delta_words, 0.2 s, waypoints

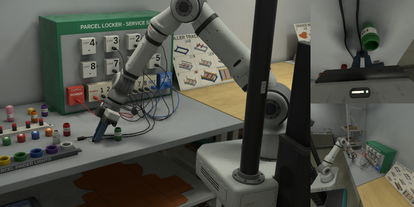R -205 602 1353, -43 88 -18, 37 0 -93, 11. Base. Camera 618, 1 33 95, 100 -2 0

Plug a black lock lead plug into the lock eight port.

R left 10 up 30 away 20 tipaway 0 close 11
